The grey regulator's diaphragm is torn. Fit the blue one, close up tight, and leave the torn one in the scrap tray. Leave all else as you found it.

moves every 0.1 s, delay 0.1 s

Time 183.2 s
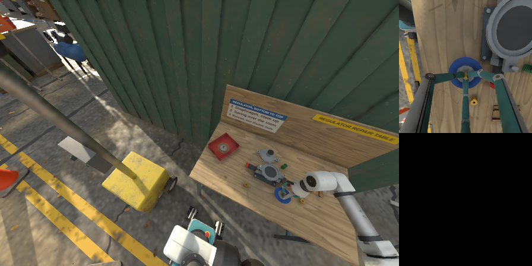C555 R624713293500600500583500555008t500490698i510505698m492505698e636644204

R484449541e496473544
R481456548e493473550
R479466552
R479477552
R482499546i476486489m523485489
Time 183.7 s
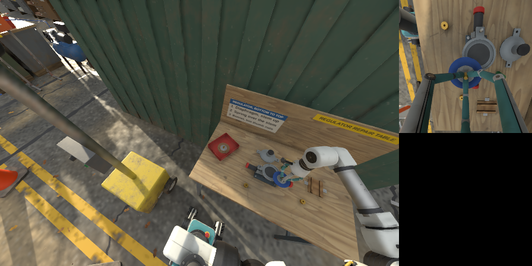C555 R617693312500600499583500555008t500490698i510505698m492505698e634631223

R485518536
R491530522
R495530510
R498520502
hold
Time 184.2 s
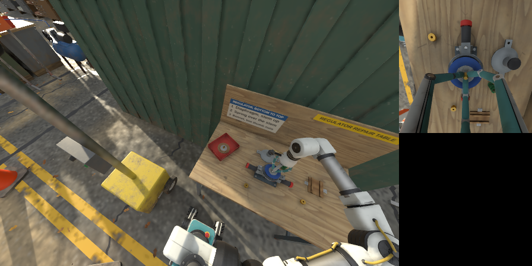C555 R612702324500600499583500555008t500490698i509505698m491505699e631632237

hold
R498499500
R498499500
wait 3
R498499499
R498500499
R498502499
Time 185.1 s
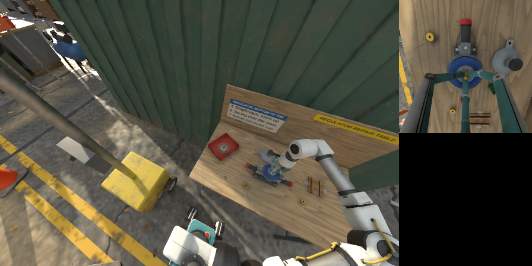C555 R612703324500600500583500555008t500490698i509505698m491505699e631632237

R498504499
R498505499
R499505499
R499505499e500499499
R499504499
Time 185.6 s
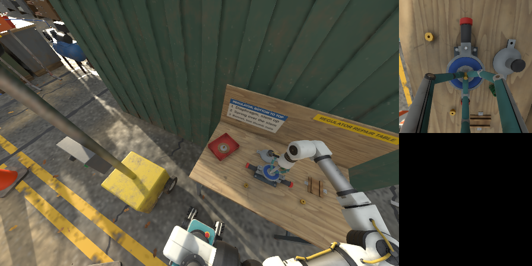C555 R612706324500600500583500555008t500490698i509505698m491505698e631633237

R499498499e501503499
Re501506501
R499499500
hold
hold
